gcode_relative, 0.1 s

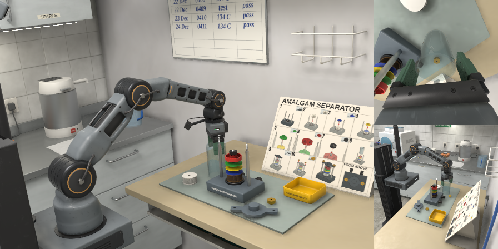R 627 -49 124, 0 0 -100, 56 83 0, 84. Base. Camera -457 -1121 690, 63 72 -29, 73 -68 -9

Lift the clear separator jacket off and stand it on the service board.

G91 G1 X-0.1 Y-0.4 Z3.2 A0.0 B0.0 C-0.2 S86.7
